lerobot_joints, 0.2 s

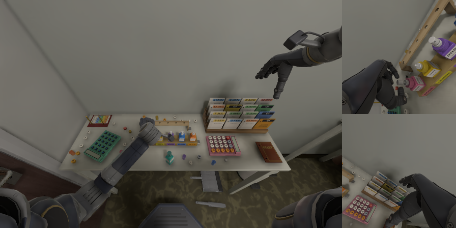R joints 68 92 -50 95 80 -96 24, 484 -343 434, 0 0 -100, 100 0 0, 96, tips 15 -12 123, 21 106 124, 4 106 125, -13 107 122, -28 104 102. L joints 27 25 -66 101 -18 -87 26, 503 138 110, 11 40 -91, -99 9 -8, 14, tips 17 -25 107, 18 -66 108, 7 -44 67, -10 -42 60, -22 -41 54. Torso joints 634. Base. Head 0 48. Camera 112 -1 693, 67 0 -74, 0 -100 0
{"right_j1.pos": 68.1, "right_j2.pos": 92.4, "right_j3.pos": -49.9, "right_j4.pos": 95.4, "right_j5.pos": 79.6, "right_j6.pos": -96.3, "right_j7.pos": 23.7, "right_grip.pos": 100, "right_thumb_x.pos": 14.9, "right_thumb_y.pos": -12.0, "right_thumb_z.pos": 123.1, "right_index_x.pos": 21.1, "right_index_y.pos": 105.6, "right_index_z.pos": 124.2, "right_middle_x.pos": 3.9, "right_middle_y.pos": 106.3, "right_middle_z.pos": 125.3, "right_ring_x.pos": -12.5, "right_ring_y.pos": 106.7, "right_ring_z.pos": 121.6, "right_little_x.pos": -28.1, "right_little_y.pos": 104.4, "right_little_z.pos": 102.2, "left_j1.pos": 27.5, "left_j2.pos": 25.1, "left_j3.pos": -66.3, "left_j4.pos": 100.6, "left_j5.pos": -18.1, "left_j6.pos": -87.2, "left_j7.pos": 26.1, "left_grip.pos": 15, "left_thumb_x.pos": 17.5, "left_thumb_y.pos": -25.5, "left_thumb_z.pos": 106.7, "left_index_x.pos": 18.4, "left_index_y.pos": -65.7, "left_index_z.pos": 108.3, "left_middle_x.pos": 6.6, "left_middle_y.pos": -43.7, "left_middle_z.pos": 67.0, "left_ring_x.pos": -10.1, "left_ring_y.pos": -41.6, "left_ring_z.pos": 59.6, "left_little_x.pos": -21.8, "left_little_y.pos": -41.0, "left_little_z.pos": 54.0, "t1.pos": 633.9, "forward.pos": 0.0, "left.pos": 0.0, "turn_left.pos": 0.0, "pan.pos": 0.0, "tilt.pos": 48.0}

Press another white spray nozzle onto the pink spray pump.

{"right_j1.pos": 68.1, "right_j2.pos": 92.4, "right_j3.pos": -50.0, "right_j4.pos": 95.4, "right_j5.pos": 79.6, "right_j6.pos": -96.3, "right_j7.pos": 23.7, "right_grip.pos": 100, "right_thumb_x.pos": 14.9, "right_thumb_y.pos": -12.0, "right_thumb_z.pos": 123.1, "right_index_x.pos": 21.1, "right_index_y.pos": 105.6, "right_index_z.pos": 124.3, "right_middle_x.pos": 3.9, "right_middle_y.pos": 106.3, "right_middle_z.pos": 125.3, "right_ring_x.pos": -12.6, "right_ring_y.pos": 106.7, "right_ring_z.pos": 121.6, "right_little_x.pos": -28.1, "right_little_y.pos": 104.3, "right_little_z.pos": 102.2, "left_j1.pos": 27.5, "left_j2.pos": 25.1, "left_j3.pos": -66.3, "left_j4.pos": 100.6, "left_j5.pos": -18.1, "left_j6.pos": -87.2, "left_j7.pos": 26.1, "left_grip.pos": 15, "left_thumb_x.pos": 17.1, "left_thumb_y.pos": -26.3, "left_thumb_z.pos": 106.7, "left_index_x.pos": 18.1, "left_index_y.pos": -67.6, "left_index_z.pos": 108.4, "left_middle_x.pos": 6.6, "left_middle_y.pos": -43.7, "left_middle_z.pos": 73.0, "left_ring_x.pos": -10.1, "left_ring_y.pos": -39.6, "left_ring_z.pos": 63.6, "left_little_x.pos": -20.8, "left_little_y.pos": -39.0, "left_little_z.pos": 59.0, "t1.pos": 633.8, "forward.pos": 0.0, "left.pos": 0.1, "turn_left.pos": 0.0, "pan.pos": -0.1, "tilt.pos": 48.0}
